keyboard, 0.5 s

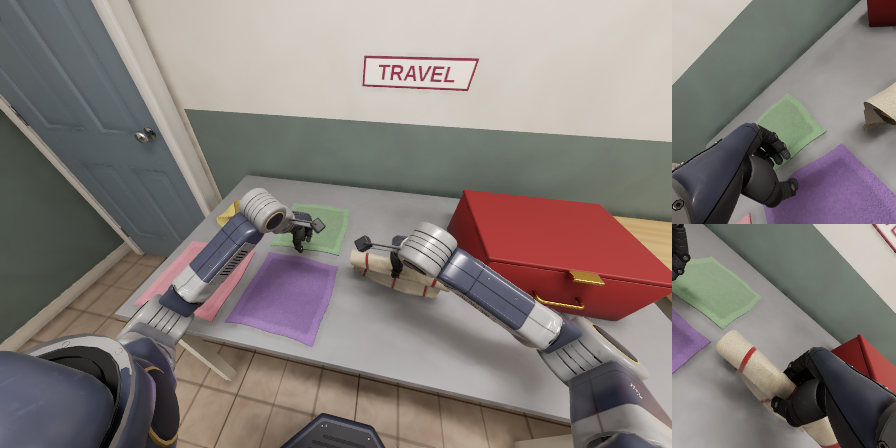R 152 477 346, 0 100 0, 20 0 98, 8, tips 16 33 124, 21 57 126, 4 54 125, -13 59 121, -28 52 110. L -94 483 440, 0 100 0, -29 0 -96, 28, tips 15 -25 124, 21 -68 125, 4 -69 125, -12 -69 121, -27 -71 110. Base. Head 12 43. Camera 1406, 0 68 73, 100 0 0

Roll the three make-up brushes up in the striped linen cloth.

R> d3 f30 w11 x8 L> x1
